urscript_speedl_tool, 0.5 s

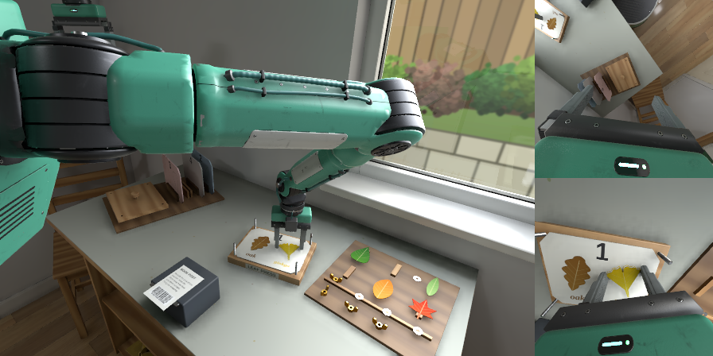R 74 574 713, -1 100 0, 100 1 -7, 62. L -470 73 854, 0 100 0, -100 0 -1, 110. Base. Camera 614, 1 45 90, 100 -1 0

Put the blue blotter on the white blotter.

speedl(in_tool([0.004, -0.005, -0.009, 0.05, 0.00, -0.03]), a=5) # right
rq_move(76) # right
speedl(in_tool([0.000, 0.000, 0.000, 0.00, 0.00, 0.00]), a=5) # left
rq_move(0) # left
set_base([0.000, 0.000, 0.000])
